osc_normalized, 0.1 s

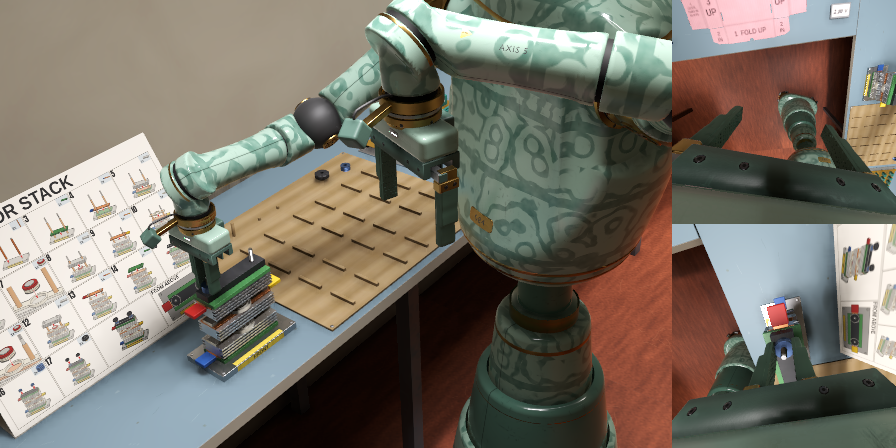R 551 -240 169, 0 0 -100, 34 -94 0, 22. L 427 255 527, 0 0 -100, 0 -100 0, 110. Base. Camera 880 987 1068, -36 -76 -54, -88 47 -8

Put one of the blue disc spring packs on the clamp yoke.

[-0.003, 0.000, 0.000, 0.000, 0.000, 0.000, 0.29, 0.000, 0.000, 0.000, 0.000, 0.000, 0.000, -1.00, 0.000, 0.000, 0.000]
